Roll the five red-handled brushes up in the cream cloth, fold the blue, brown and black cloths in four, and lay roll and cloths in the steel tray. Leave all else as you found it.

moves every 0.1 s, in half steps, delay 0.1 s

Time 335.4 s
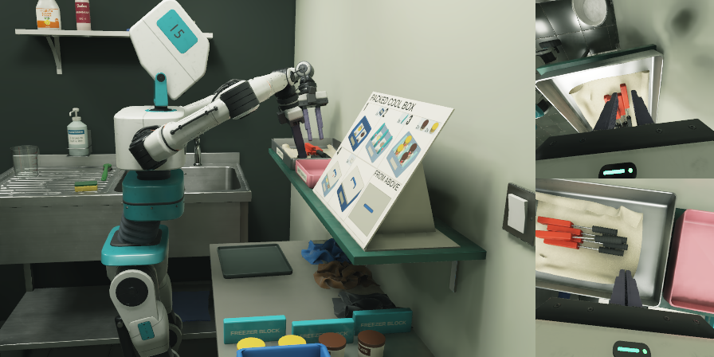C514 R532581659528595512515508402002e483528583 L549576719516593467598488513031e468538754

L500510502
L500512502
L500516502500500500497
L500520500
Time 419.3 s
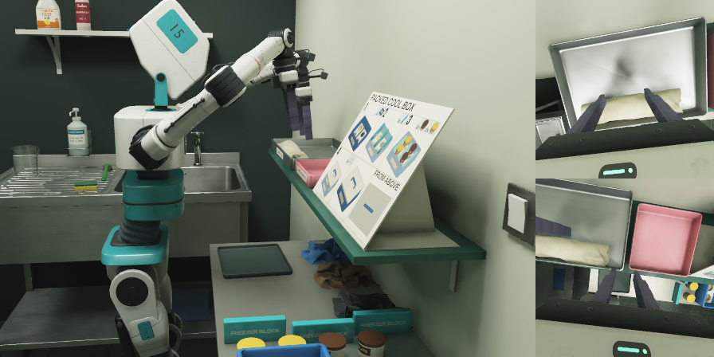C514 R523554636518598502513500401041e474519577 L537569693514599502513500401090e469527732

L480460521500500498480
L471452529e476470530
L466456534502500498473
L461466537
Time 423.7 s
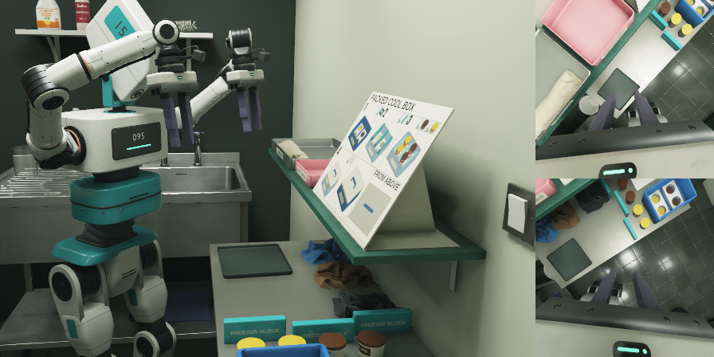C514 R446554555514598490443500418041e370519544 L490554621514599490443500418042e476517697

B500500416
B500500417
B500500419
B500500421
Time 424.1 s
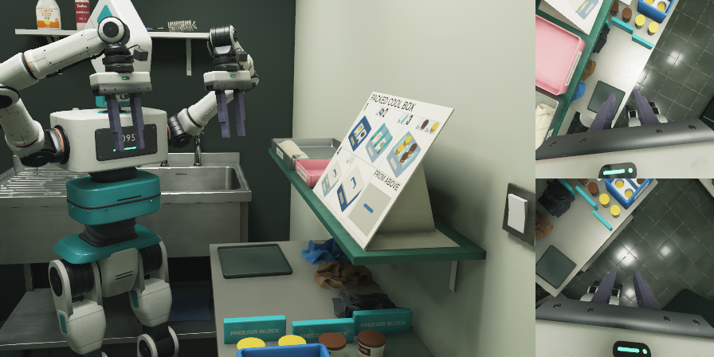C514 R414554538511598487422500437041e335519550 L474554589511599487422500437042e483517662

B500500423
B500500426
B500500430
B500500434
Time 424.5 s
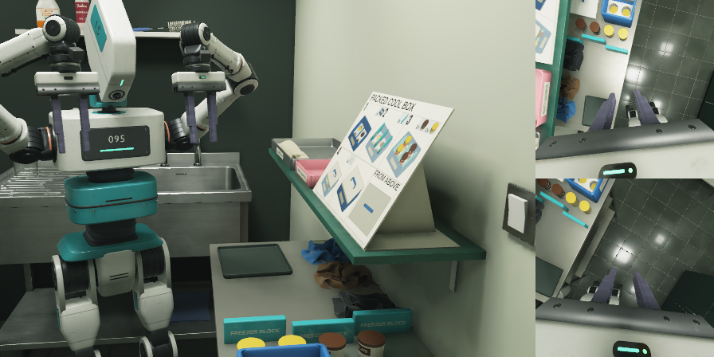C514 R389554532508598485411500454041e316519558 L458554569508599485411500455042e482517643

B500500439
B500500444
B500500449
R502500500 L502500502 B500500454
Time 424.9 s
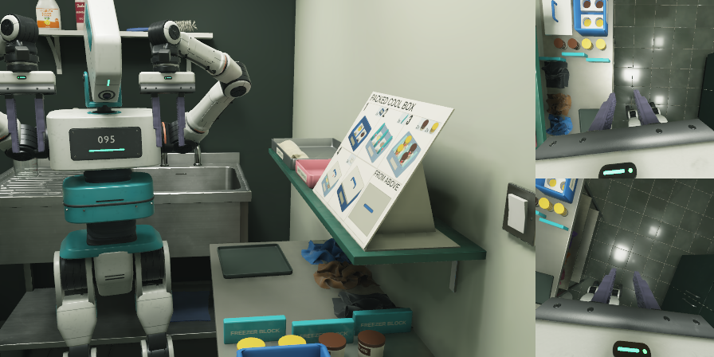C514 R362554531505598483403500474041e295519573 L438554553505599483403500474042e475517618

B500500460
B500500467
B500500474
B500500480
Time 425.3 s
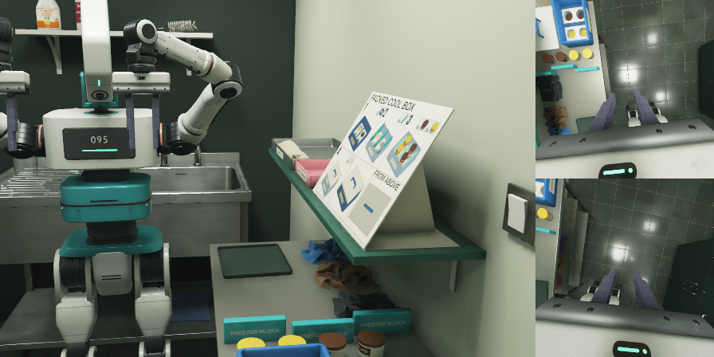C514 R348554533503598483401500485041e287519581 L425554546503598483401500485042e471517607

R502500500 B500500486
L502500502 B500500493
R502500500 B504500498
B514500500
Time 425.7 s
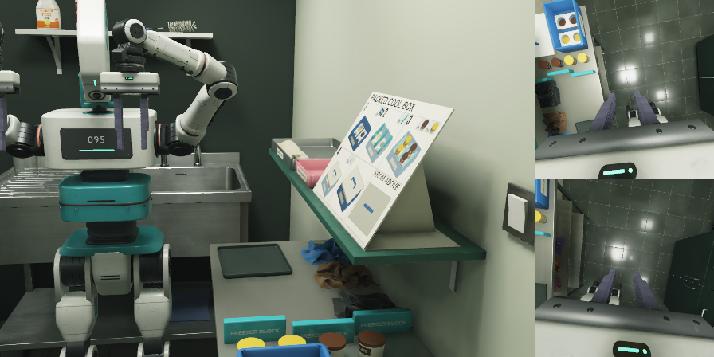C514 R343554534502598483401500489041e285519583 L422554544502598483401500489042e470517604

B527500500
R501504494 B540500500
B550500500
B557500501
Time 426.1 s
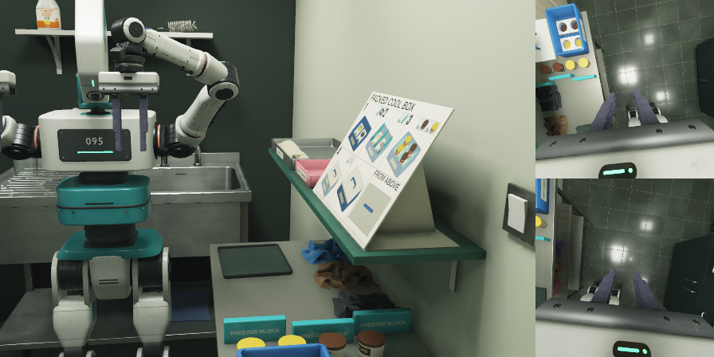C514 R345554524502598482401500489041e286519573 L423554535502598482401500489042e471517595

B561500501
B562500500
B559500500
B554500500
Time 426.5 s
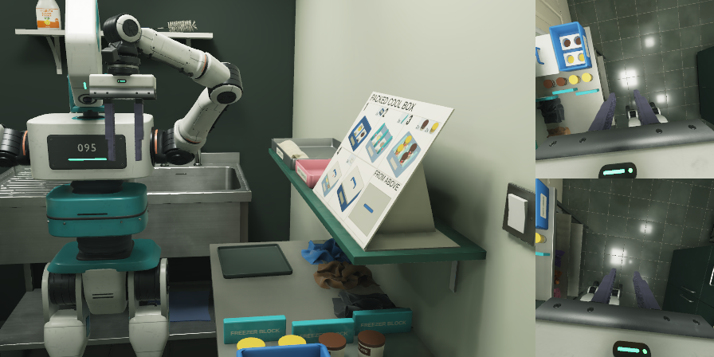C514 R348554498502598483401500489041e289519547 L426554508502598483401500489042e474517569

B545500500
B534500500
B521500500
B509500500
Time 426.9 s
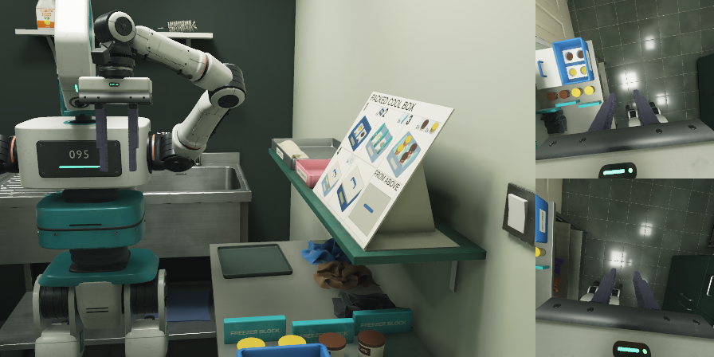C514 R351555477502599483401500489041e292519526 L429555487502599483401500489042e476517549

B501500503
B500500510
B502500517
B504500524
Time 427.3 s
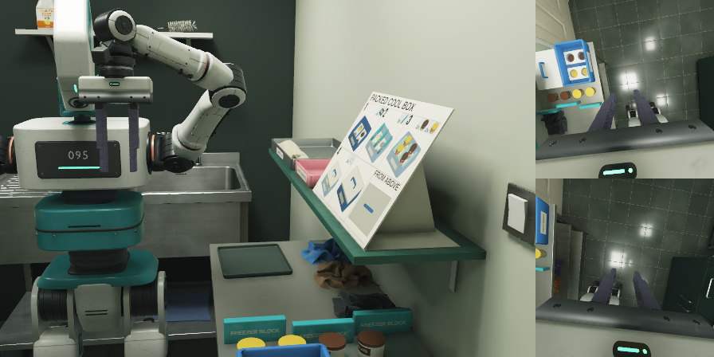C514 R352554475502598483401500487041e293519523 L430554487502598483401500487042e477517548

B505500530
B506501537
R502498502 L502500502 B507501543
L504500499500498500500 B508500549
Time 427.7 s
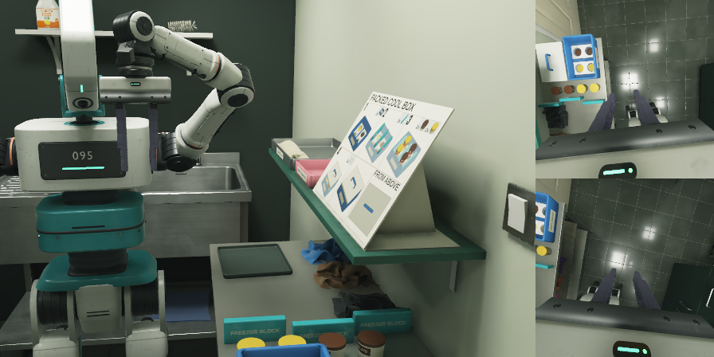C514 R366554471504598483403500477041e304519511 L442554490504598483403500477042e484517558

L502500500 B509500554
B509500559
R502500500 L500500502 B510501564
R502500500500498500500 B511501569
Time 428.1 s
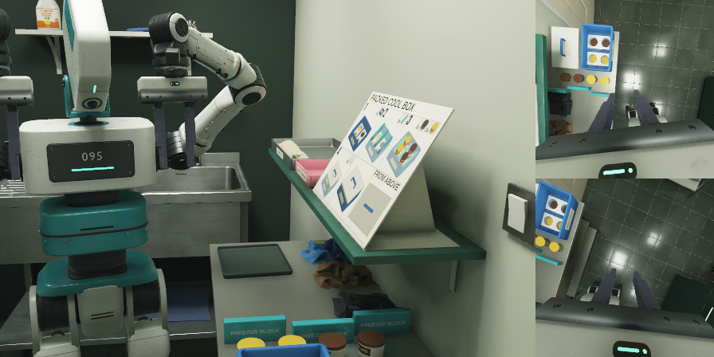C514 R389554467507599484408500461041e322519495 L461554499507598484408500460042e490517573

B511501573
B511501576
R500500502 B512501578
B512501581
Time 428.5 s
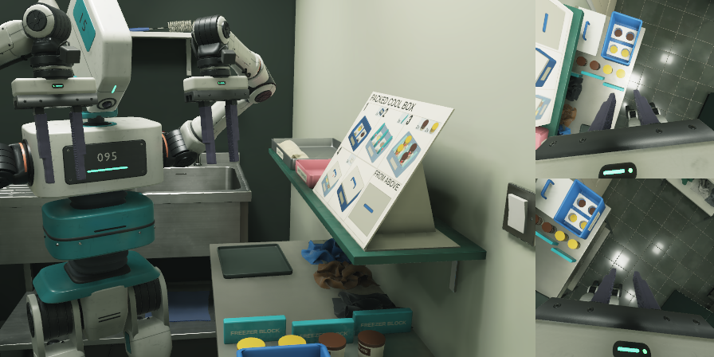C514 R416554467510599486418500443041e341519483 L480554513510598486418500443042e494517589

B512501583
B513501584
L500500502 B513501584
B513501584
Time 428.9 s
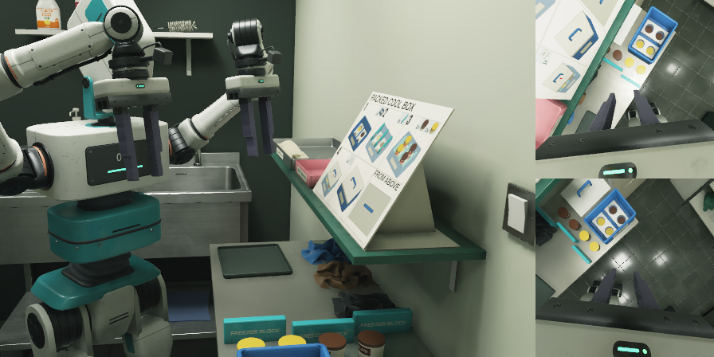C514 R449554476513599489435500424041e373519472 L500554536513598488435500424042e494517613

B512501583
B512501582
B512500580
B512500578
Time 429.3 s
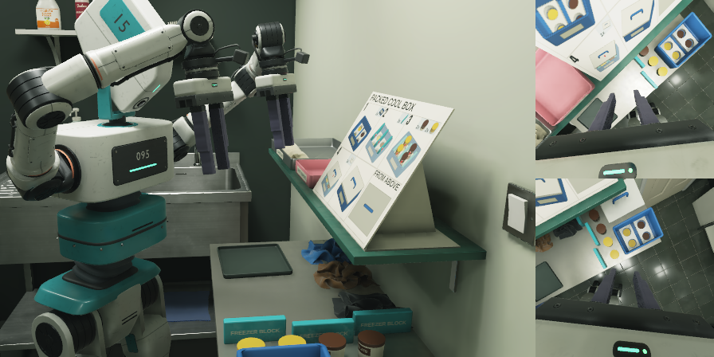C514 R480554492515599492456500410041e406519470 L513554563516598492456500410042e489517637

B512501575
B511501571
B510501568
B509501564
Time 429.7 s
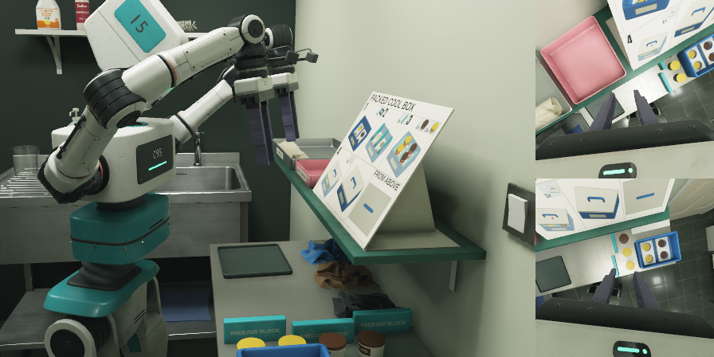C514 R503554513516599496477500403041e437519475 L519555590517598496477500403042e478517656

B509500558
L500500498 B508500553
R500500498 B507500547
B507500542
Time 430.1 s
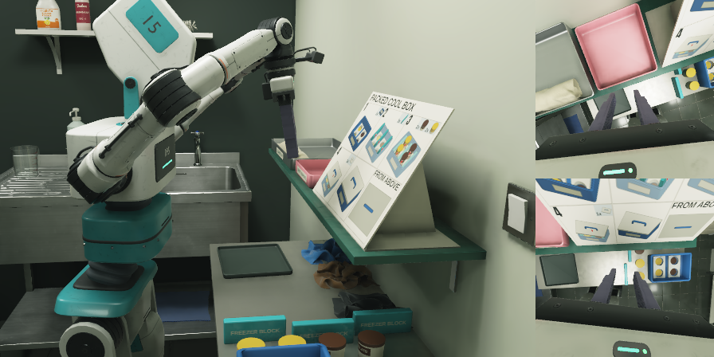C514 R517554533517599499495500400041e459519483 L519554612517598499495500400042e467517669

B506500535
R500500498 B504500529
B503500522
L500498498 B502500515
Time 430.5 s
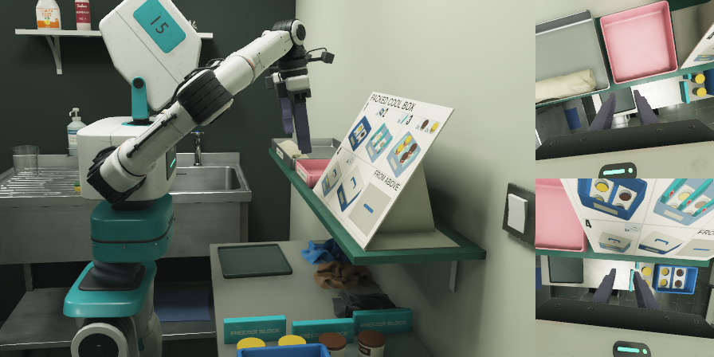C514 R524554546517599501507500400041e472519491 L518555625517598501507500400042e460517676

R500500498 B501500508
L502500498
R500500498
hold
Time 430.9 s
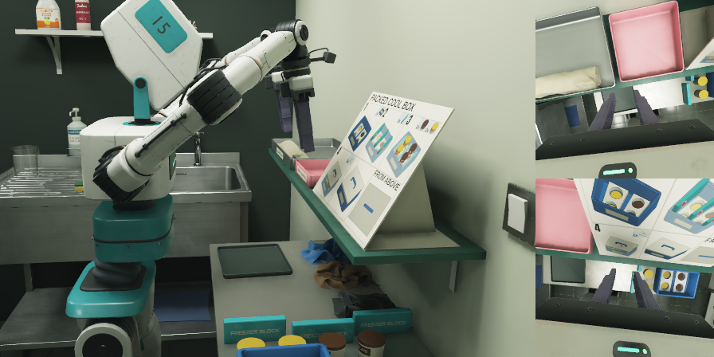C514 R525554550517599502510500400041e475519492 L517554628517598502510500400042e458517677

hold
hold
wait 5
R485506505500498500500 L484506512
R468514513500494498500 L466514521500498498500
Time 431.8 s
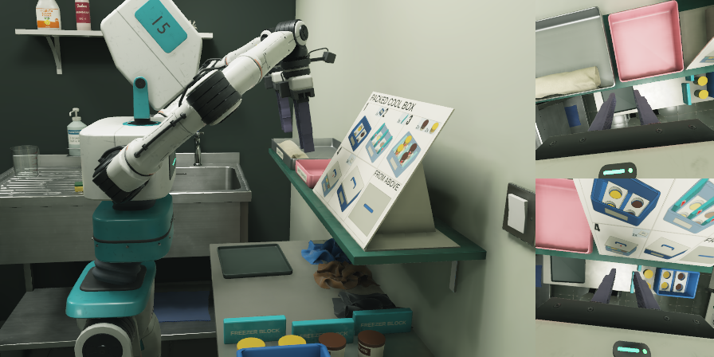C514 R525554550517599502510500400041e475519492 L517554628517598502510500400042e458517677

R453518520501492496500 L450518533
R446520524502492498500 L442520537500498498500
R448524523500494500500 L445524538502498498500
R450526527500494498500 L449526539502498498500
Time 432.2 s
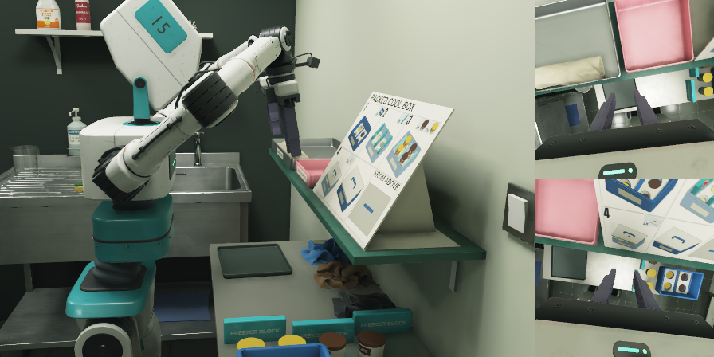C514 R516558553519598503515500401041e473520488 L507558634519598502511500401042e451520688

R459528529500494498500 L457528540500498500500
R469530529502494500500 L467530538500498500500e465520538
R482534530502494500500e503500505 L482532532500498498500
R490536531502494498500 L490534529502498498500
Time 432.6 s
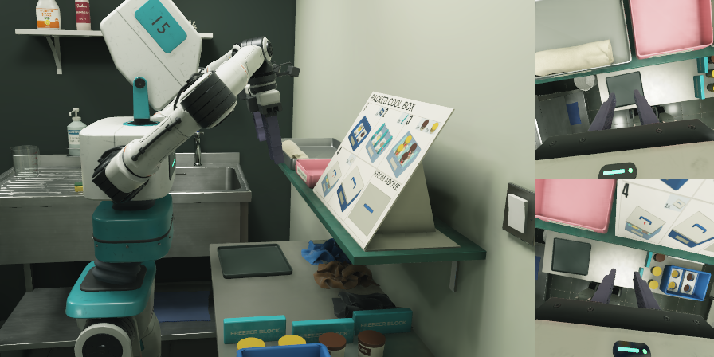C514 R507564559521598504519500402041e473520488 L498564642521598502512500401042e443525698

R493538534501494496500 L494538528502500498500
R495542536501496496500 L496542529501500496500
R495544536501496496500 L494544528
R495546534501494496500 L493546526499500496500
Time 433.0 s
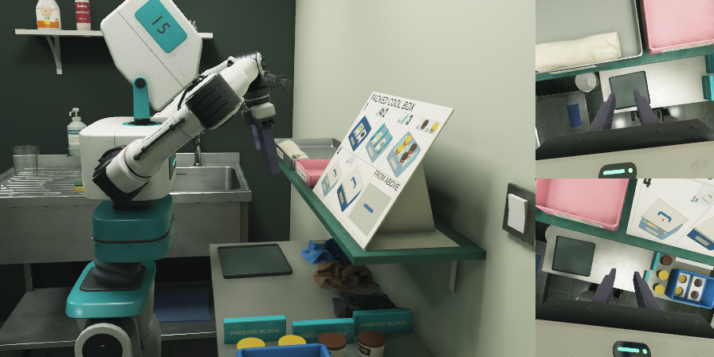C514 R505573566523597505523500403041e475521490 L496572649524597503513500401042e438531704

R493548536501494496500 L495550526501500496500
R494552538503496495500 L497552525501500496500
R494552538503496495500e515506523 L497552523501500496500
R493554536501496496500e514504528 L495552524501500496500
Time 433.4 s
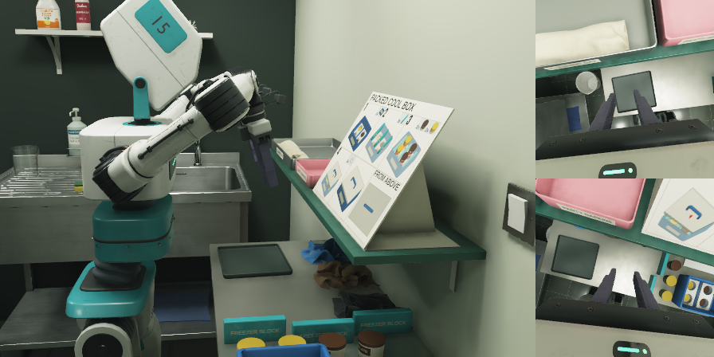C514 R504585575527596507527500404041e480523496 L495585655527596504513500401042e432541711

R494552538501494496500e517506531 L494554522501500496500
R496554538501494496500 L496554521499500496500
R496554538501496496500 L496554521499500496500
R494552540503496495500 L498552521501500496500
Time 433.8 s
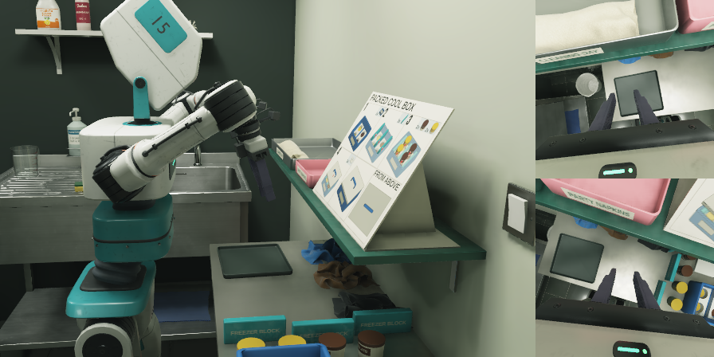C514 R503595583529595509530500405041e483524502 L494595659530595504513500401042e428546714

R494550540503494495500 L498550519501500496500
R496550538501494496500 L498550519501500496500
R498550537503496495500 L500550518501500494500
R500548541505494493500 L504548520500500492500
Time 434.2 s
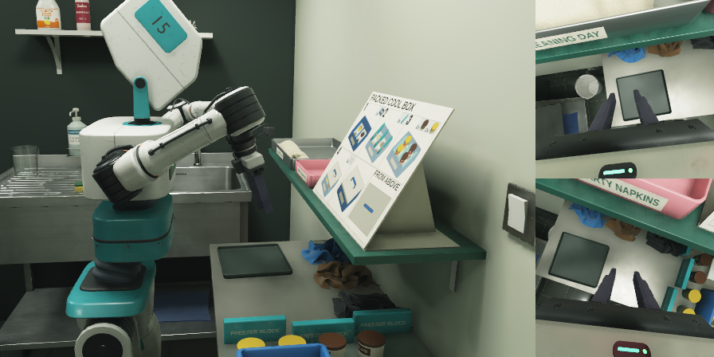C514 R501608592533594511533500406041e488529513 L493608664534594505513500401042e421555717

R505550542504494491500e511514543 L508548521500500492500
R509550543503494493500 L513550522500500492500
R515550544503494493500 L521550520502500491500
R518550545504494491500 L524550519502500491500
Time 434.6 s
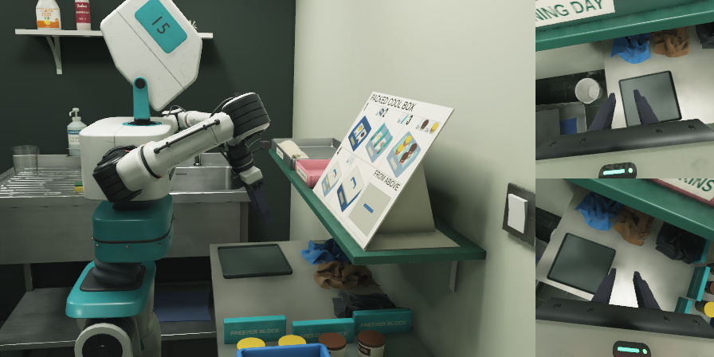C514 R503619602537592515538500407041e490533523 L496619669540592505513500401042e416561719

R522548545504494491500 L529550521500500492500
R524546544505494493500 L531548520500500490500
R523546542505494493500 L532546518502500489500
R525546542504492491500 L534544517502500491500e508498498
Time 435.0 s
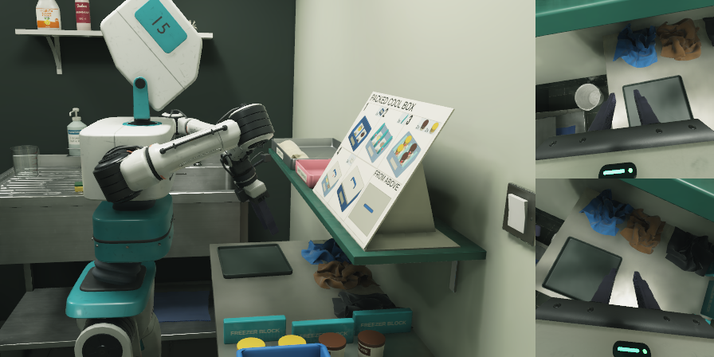C514 R507628610541589518541500409041e492539530 L501628672545589506513500401042e415563719

R527544541504492491500 L534542515500500492500
R529540539505494493500 L535540513500500492500
R534540538503496493500 L541542512501500494500
R543540538503498495500 L550540512501500494500
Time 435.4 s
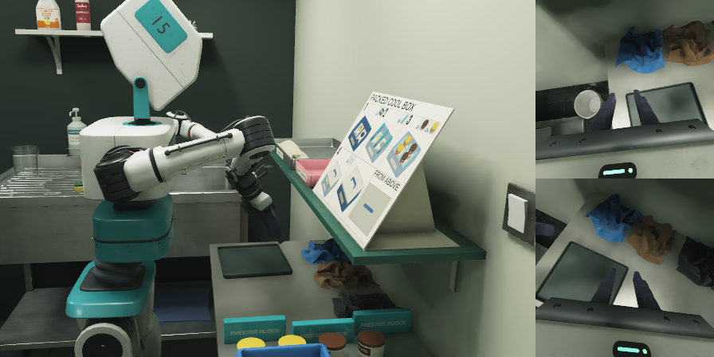C514 R512638619545586523546500411041e493546537 L509638676550586506513500401042e418563718

R551540538503498495500 L558540512501500494500
R557538539503496495503 L564538513
R557536537503496495500 L564536511501500496500
R554532532503498495500 L557530510501500494500
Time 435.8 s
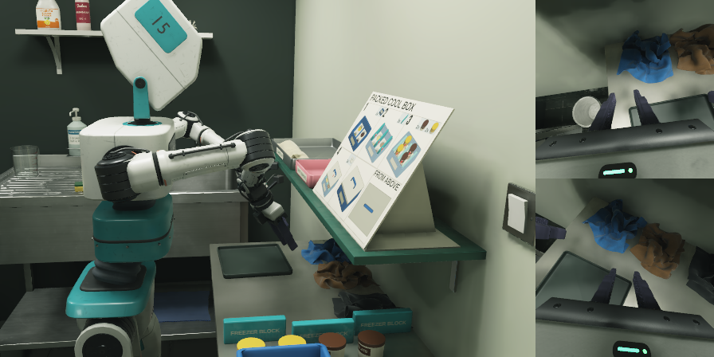C514 R523647628547584525547500412041e493555544 L521647679553584507513500401042e429563716

R540522524503498495500 L542522507501500494500e536500486
R528514515503498495500 L530512506
R514506507 L515506503499500496500
L502502500500500498500
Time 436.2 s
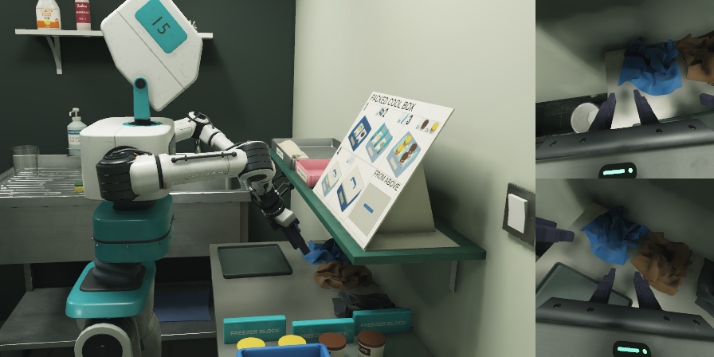C514 R532652633550582528549500413044e493562548 L531652681556582507513500401042e437563714

hold
L500498500
hold
hold
